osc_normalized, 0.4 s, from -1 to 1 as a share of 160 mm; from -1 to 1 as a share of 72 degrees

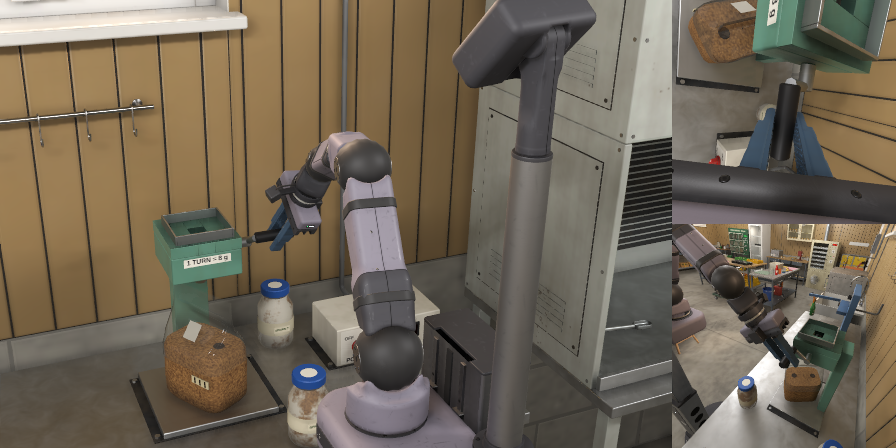R 23 -619 384, 18 -58 -80, 0 -81 59, 24. Camera 611 1053 1185, -37 -84 -40, -92 40 1

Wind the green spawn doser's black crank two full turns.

[-0.003, -0.341, 0.126, 0.000, 0.000, 0.000, 1.00]
